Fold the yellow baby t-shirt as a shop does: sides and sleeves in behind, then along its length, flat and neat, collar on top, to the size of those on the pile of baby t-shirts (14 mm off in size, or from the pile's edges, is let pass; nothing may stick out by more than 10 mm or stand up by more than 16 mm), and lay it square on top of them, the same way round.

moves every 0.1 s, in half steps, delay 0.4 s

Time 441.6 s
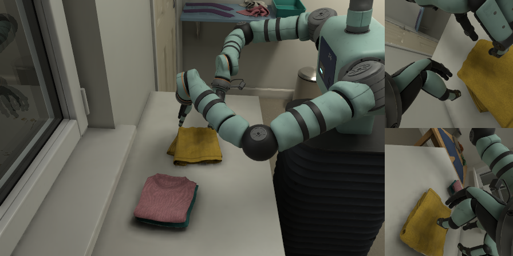C535 R517660484471596497491494401038t512514604i518564605m504564605e551613578 L491659487473596495491493401038t513486604i518436605m503435605e543625410

R502496465516500499500 L498496468516502499500t500499500i500499500m500499500
R502494465516500501500 L500496467514500500500i500500501m500501500
R502496467516500501500 L500496467512500500500
R502496479 L500496480508500499500t500501500
L501498496
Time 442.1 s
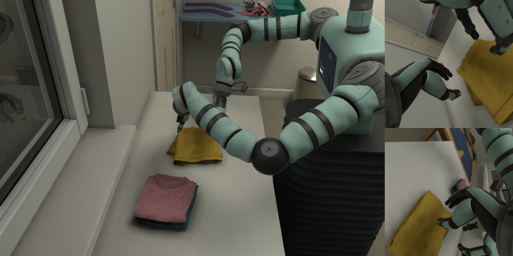C535 R517660475471595512491510401037t513514604i518564605m504564605e546608564 L490659478475596510490508401035t513483604i518437605m503436605e548629402

L501498504500500500500
Li500500499
hold
hold
R502498502 L504496501
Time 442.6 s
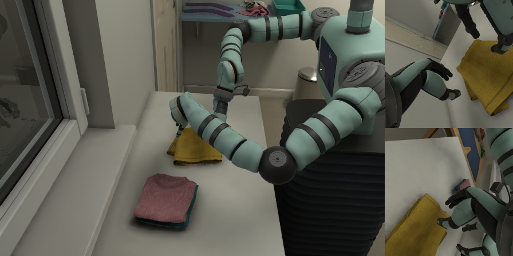C535 R517659470471594519491517402037t513515604i518564605m504564605e544605556 L489659473475596516490514401036t512485604i517436606m503436605e551631399

L503496504
hold
hold
hold
R497500494502500500500 L504484487500492498500t500499500
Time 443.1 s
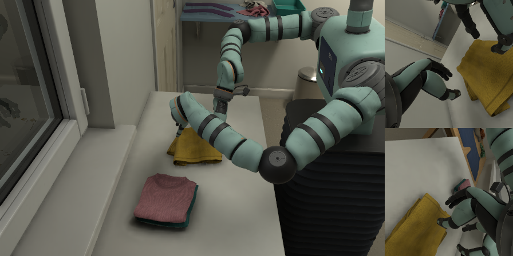C535 R517659470471594519491517402037t513515604i518564605m504564605e544605556 L489659474475596516490514401036t512485604i518436605m503436605e551631399

R493504485504500497500i500499500 L503470471500484498500i500499500
R493506481504500497500m500499500 L503466461500480498500i500501500
R491506481504500499500 L505468460501480496500m500501500
R489508484504500497500t500501500 L506470462501478496500t500496499i500502500
R489510486504500497500t500500501 L506472462499478496500t500499500
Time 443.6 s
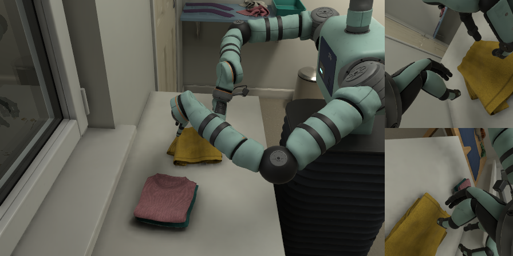C535 R516660469472594520491519402037t513515604i518563605m504564605e544605553 L489656471475596514496514401036t513484604i518436605m503436605e552629396

R490510488504500499500t500501500 L506474462499478496500
R490510490504498499500 L507476460501476494500i500499500
R490510488t500501500m500499500 L513478457501474494500i500500501m500501500
R488512488502498500500i500499500 L515478457501472496500i500501500e527488467
R488514490504494497500t500505500i500497500m500498500 L517478456501472496500t500496500i500502500
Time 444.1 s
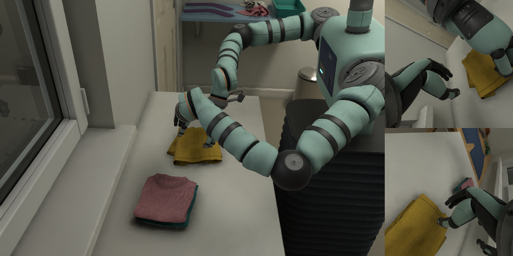C535 R512663464474593524491523403035t513515605i517563605m504563605e544607546 L490649459476597510517514403033t513483604i518438605m503437605e556624386

R488516490504490497500t500501500i500499500 L518480454501472496500t500499500i500501500m500499500
R486516490504488499500 L519480456503472495500m500501500
R488518492504488501500t500499500 L521484458503472493500m500499500
R491516495504490499500 L519486460503472493500i500501500m500501500
R490512500504494499500t500501500i500499500 L520490464503472495500m500501500
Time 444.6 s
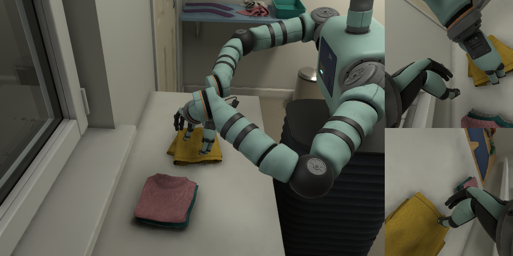C535 R508668461475593526497526404030t513518604i517561605m504562605e546610538 L494644447479598505543514411030t513481604i517439605m503438605e564619376

R490510502504498501500 L518494466503474495500
R492508501 L517496471503476495500m500501500
R492506501504500501500 L518496473505476495500
R494508501506500501500 L518496475505476495500m500499500
R498516502508500501500 L518498476505478495500t500496499i500503499m500501500
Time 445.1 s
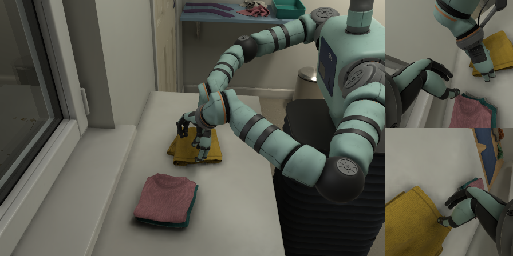C535 R505673459473592528504530405031t513518605i517561605m504561605e548612532 L499641436483598504566514426030t512482604i517439605m503439605e574612368

R501522504513500502500i500499500e512500465 L516496477505478495500t500499500i500501500
R503522506514500502500m500499500e513496461 L517496479505478495500t500496500i500502500m500501500
R503514506514500502500m499500500e514496463 L517496483506480497500t501493499i500505500m500502500
R503506508514500502500t500501500m500499500 L513496492t500501500i500499500m500500501
R502498510513500502500m500499500 Li500498500
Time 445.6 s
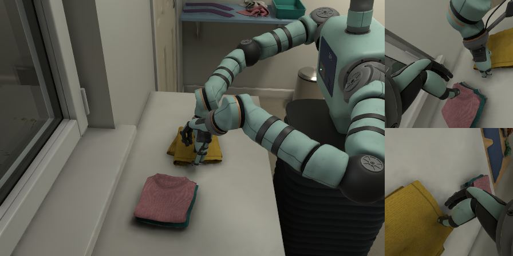C535 R503678460473590535504537407030t513518605i517560605m504561605e550613526 L503641428487599506581514443027t513480604i517441605m503440605e582607363

R502496510508500501500
hold
Lm500500499
R504496501
Rt500501500
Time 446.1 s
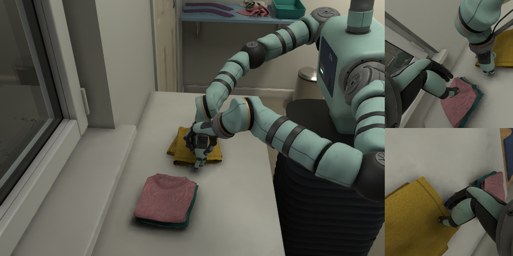C535 R502680462472585546504548412028t513519605i517560605m503560605e552612519 L505641426488599507586514451028t513480604i517441605m503440606e585604362

R503498506504500501500t500505499i500497499m500498499 L502498502500498500500
R504498511508500501500t500502500i500498500m500498500
R504498511506500501500t500503500i500498500m500499500 L502496502
R502498512504500501500t500508498i500495499m500498499
R502498512t501516495i500489497m500495498
R504500510t501517495i500489497m500494499
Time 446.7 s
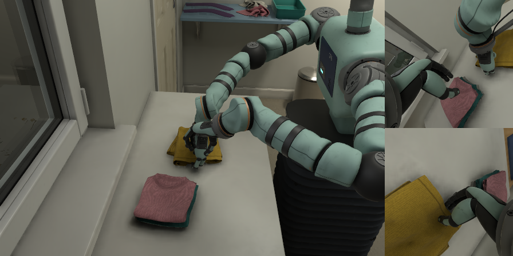C535 R503680463472583549504552414024t513521604i517558605m503558605e553612518 L505642426488599507586514451028t512481604i517440605m503440605e585604362

R503500508m500495499
Rt501507498i500495499m500496500
R504498501t501506498i500494499m500496500
R504498499t501507498
R504498499t501508497i499493498m500496499
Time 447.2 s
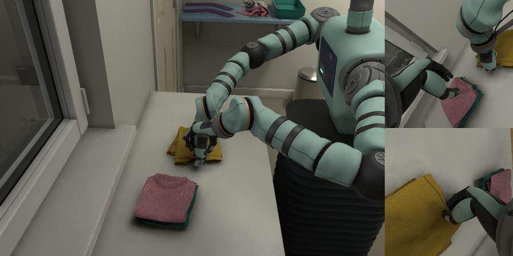C535 R502681465472582550503553415002t514536601i518549603m504553604e552613520 L505641426488599507586514451028t512481604i517440605m503440605e585604362

Rt501509497i499492497m500496499
Rt501510496i499491497
hold
Rm500497499
Rt501511496i500490497
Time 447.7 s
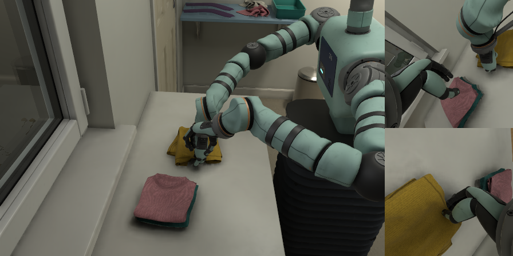C535 R502681464472582550503553415000t514536602i517548604m503548603e552613519 L505641426488599507586514451028t512481604i517440605m503440605e585604362

hold
Ri500490496m500497499
Rt501512495
Ri499489496m500497499
hold
hold
R503496504m501497499
R503496506t501513495
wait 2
Ri500488495m500497499
hold
R505492503t501513494
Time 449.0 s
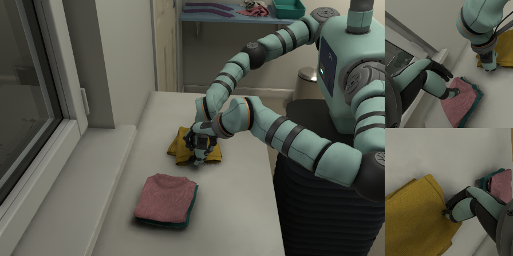C535 R502681464472582550503553415000t513536603i517548605m504546603e552613520 L505641426488599507586514451028t512481604i517440605m503440605e585604362

R505486503498500498500m500496499
R503480506496502499500
R501474508494502499500
R504468510492502499500
R504466511490502500500t501514494
R502466514490502500500
R503466516490502500500
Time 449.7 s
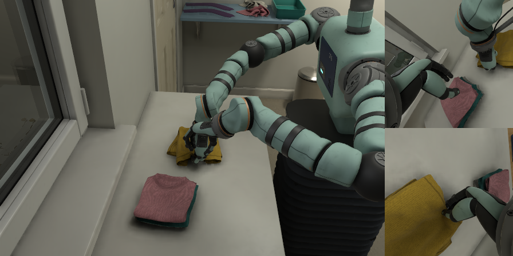C535 R503679465473583548503551414000t514536603i518548605m504545604e550611523 L505641426488599507586514451028t512481604i517440605m503440605e585604362

R503466516490502500500
R505470515492502499500
R504476513492502499500e492484524
R502480512e495486519
R502484510496500501500
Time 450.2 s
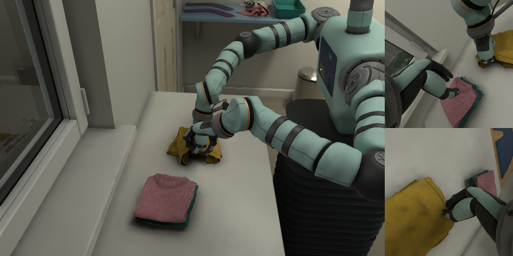C535 R503670467473587541502543410000t514536603i518548605m504545604e546607534 L505641426488599507586514451028t512481604i517440605m503440605e585604362

R503490506
hold
hold
hold
hold
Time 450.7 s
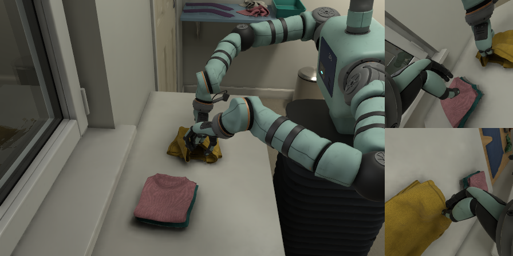C535 R503666470474589536501538407000t514536603i518548605m504545604e544604540 L505641426488599507586514451028t512481604i517440605m503440605e585604361

hold
R500498502
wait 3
R503490508498500500500
R504482513494500499500
R503478520494502499500
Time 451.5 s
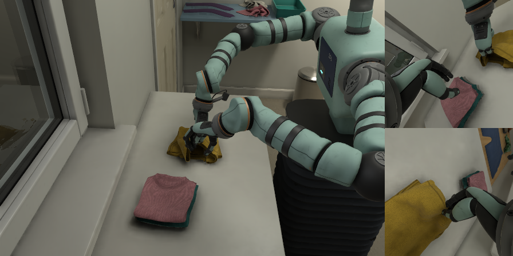C535 R503666470474589536501538407000t514536603i518548605m504545604e545604540 L505641426488599507586514451028t512481604i517440605m503440605e585604362

R504478522494502499500
R504476524492502499500
R503474526490502500500
R503474530489500498500
R504474532489500498500
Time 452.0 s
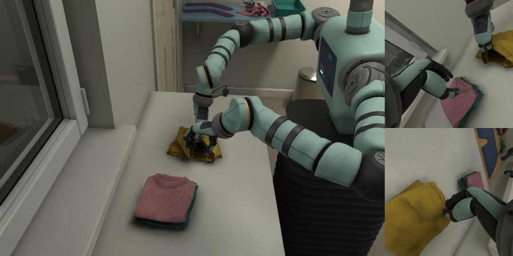C535 R503662473474591532500534406000t514536603i518548605m504545604e544602546 L505641426488599507586514451028t512481604i517440605m503440605e585604362

R504474534487502498500
R505476538487502498500
R505476542486502498500
R506476544486502498500
R504476546486502498500
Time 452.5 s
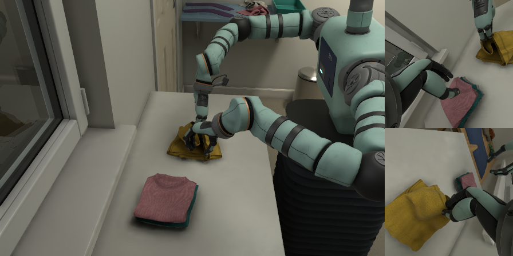C535 R504656481476594523499524403000t514537603i518548605m504545604e544601558 L505641426488599507586514451028t512481604i517440605m503440605e585604361

R504478548483502497500
R505480550481500497500
R505482552481500497500
R505488554481502497500
R505494554481502497500
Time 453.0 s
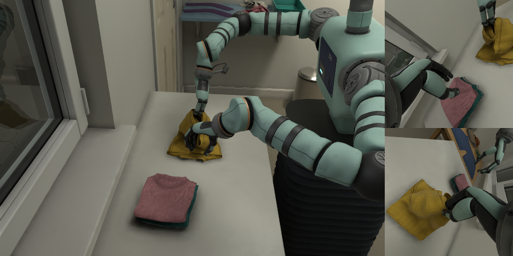C535 R504650492477597510498510400000t514537603i518548605m504545604e548602575 L505641426488599507586514451028t512481604i517440605m503440605e585604361

R505502554481500497500
R503506554479500498500i498487495
R504512556479502498500
R506516556479502498500i499487495
R505518554479500498500
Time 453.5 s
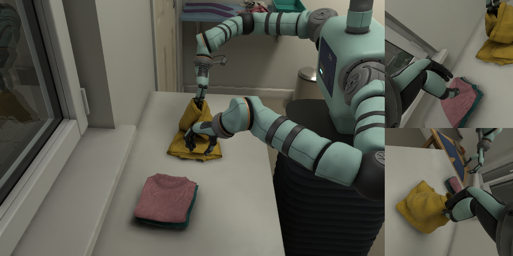C535 R505648506479598492497491400000t514537603i518548605m504545604e556608591 L505641426488599507586514451028t512481604i517440605m503440605e585604361

R503518550482500499500
R504520548482500499500m500496498
R504524546482500499500e533532516
R504528544484500499500
R505530542486500498500
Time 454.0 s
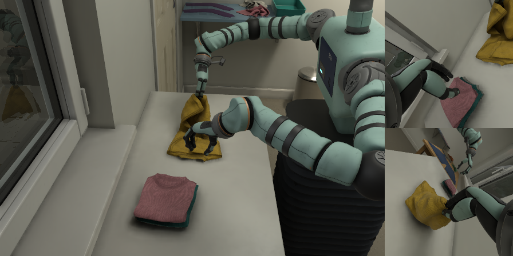C535 R506654521481594472496471404000t513537603i518547605m504545604e567618602 L505641426488599507586514451028t512481604i517440605m503440605e585604361

R505532538486498500500
R504532536486500500500
R504532532488500500500
R503530528488498500500
R503530526488500500500
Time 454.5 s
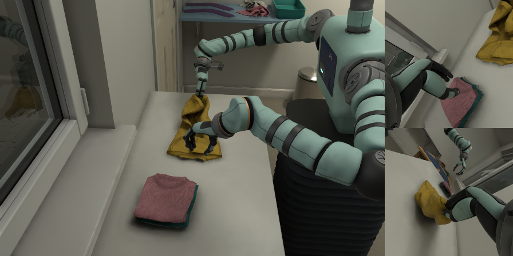C535 R507661531482589459496458409000t513537603i518547605m503545604e576627605 L505641426488599507586514451028t512481604i517440605m503440605e585604361

R504528524490500500500
R504528522492500499500e509534482
R503526518494500499500e508538476
R503524516494500499500e504532479
R502522514494500499500e501524482
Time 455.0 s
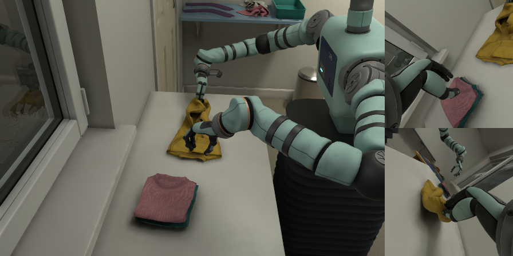C535 R507671539482584448496447415000t513537603i518548605m503545604e581636604 L505641426488599507586514451028t512481604i517440605m503440605e585604362

R502520512494500499500e499520482
R502516510e497516484
R503510506
R502502502500500500500
hold
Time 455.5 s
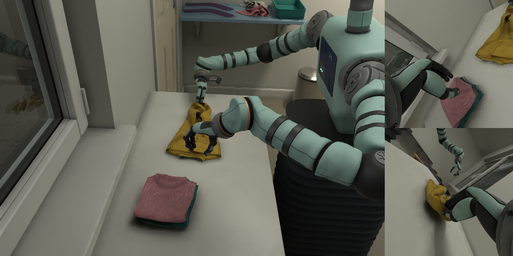C535 R507678542483580443496441419000t513537603i518548605m503545604e583644599 L505641426488599507586514451028t512481604i517440605m503440605e585604362

R502496500
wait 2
R502490502496500501500
R503482504494500501500e499506492
R503476504492498501500e500508490
R502472502490500500500e499508492
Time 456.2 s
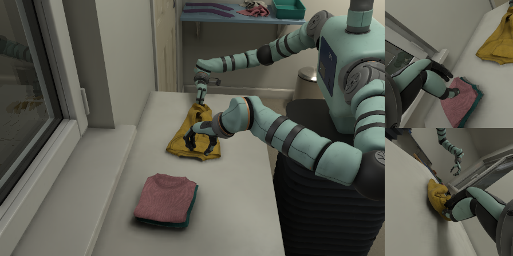C535 R507679543483580443496441419000t513537603i518548605m503545604e583645598 L505641426488599507586514451028t512481604i517440605m503440605e585604362

R502468502488500500500e501510492
R502464500488500502500e500512488
R502464498490500502500e500512486
R501464496490500500500e498512486
R501464492492500499500e496506490
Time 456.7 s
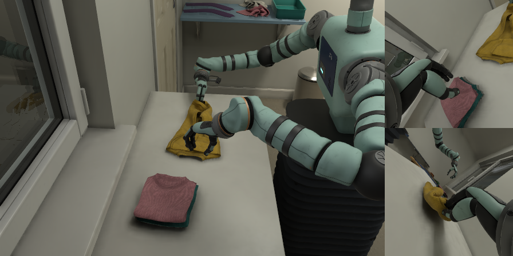C535 R507674543483576437496436423000t513537603i518548605m503545604e584647596 L505641426488599507586514451028t512481604i517440605m503440605e585604362

R500466490494500501500
R502472489496500501500
R503478491496500501500
R501486496
hold
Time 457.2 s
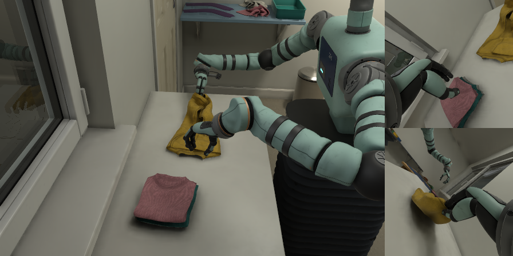C535 R507664542483570431497430429000t513537603i518548605m503545604e585649594 L505641426488599507586514451028t512481604i517440605m503440605e585604362

hold
hold
hold
R503506504
R503514508502500500500
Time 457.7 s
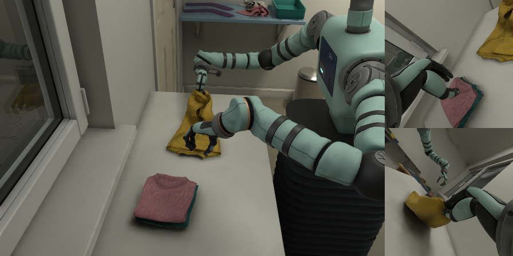C535 R507661540483569430497428431000t513537603i518548605m503545604e584649594 L505641426488599507586514451028t512481604i517440605m503440605e585604362

R504522511506500499500
R503528516508500499500
R503532516508500501500
R504534513510500500500
R504532511512500500500
R502530510512500500500
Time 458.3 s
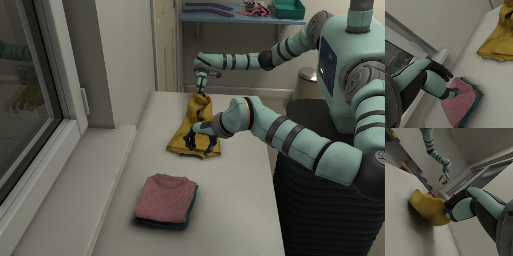C535 R507667543483572432497431428000t513537603i518548605m503545604e585649594 L505641426488599507586514451028t512481604i517440605m503440605e585604362

R501528508512500500500
R503526506514500500500
R503520506512500500500
R503512504510500498500
R502504502t501508497i499491496m500499499
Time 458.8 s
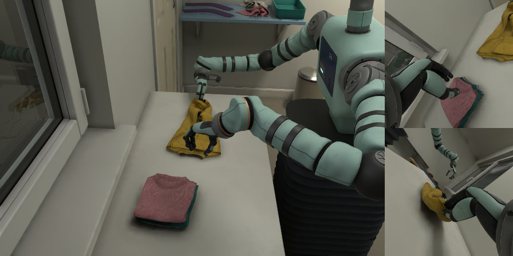C535 R507676546483578440497438421000t513537603i518548605m503545604e585649594 L505641426488599507586514451028t512481604i517440605m503440605e585604362

Rt500497500i499499498m500504500
Rt499490502i499504500m500507501
R502498500t499489502i499505500m500507501
Rt500491502i500505501
Rt500496500
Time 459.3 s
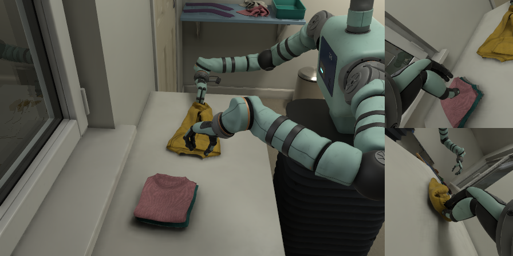C535 R508680546484582445496444417000t513535603i518548605m503547604e584649594 L505641426488599507586514451028t512481604i517440605m503440605e585604362

Rt500499500
Rt500498500i500502500m500502500
R502496502t500497500i500503500m500503500
R503494504
R503494508502500502500t500496500i500504500m500505500
R504492511504500501500t500498500i500502500m500502500
R503488516508500501500t500495500i500505500m500505500
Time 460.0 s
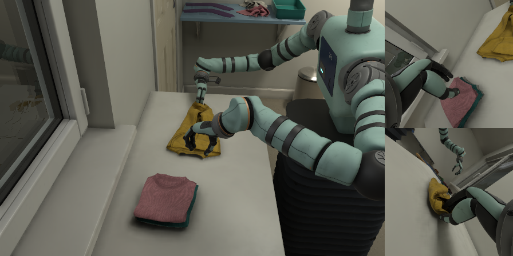C535 R508680546484582445496444417016t513525605i518554605m503553605e584649594 L505641426488599507586514451028t512481604i517440605m503440605e585604362

R503484518512502500500t500498500i500502500m500502500
R505478517516508497500t500496500i500504500m500504500
R505472517517514495500
R508462511519520493500
R509456506519526493500
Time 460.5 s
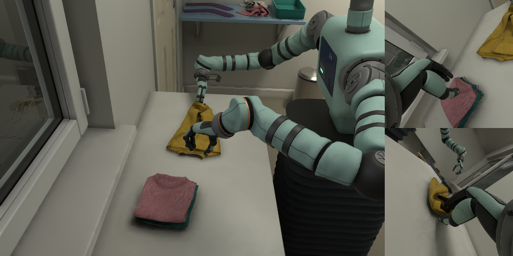C535 R508678549484585449496448415026t512520604i518559605m503559605e585647597 L505641426488599507586514451028t512481604i517440605m503440605e585604362

R510454500519530491500
R509454494516530487500
R510454486512528486500
R511458482508528486500
R510464478504530487500
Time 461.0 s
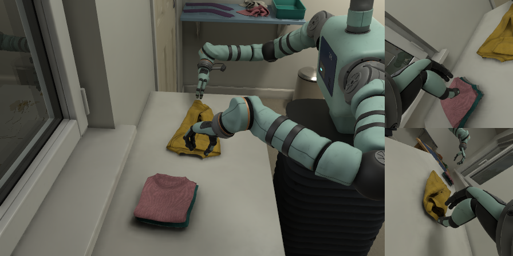C535 R509669553482594471474467409032t512517604i518562605m503562605e591640607 L505641426488599507586514451028t512481604i517440605m503440605e585604362

R512470476504530489500
R512476476503528491500
R508480478501526496500
R506488487500516498500
R503494495
